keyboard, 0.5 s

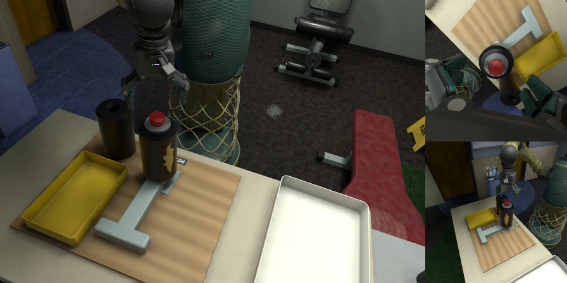R -95 451 573, 1 100 0, -97 1 -25, 112. Camera 778, 7 71 70, 100 -9 0

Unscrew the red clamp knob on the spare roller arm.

> f2
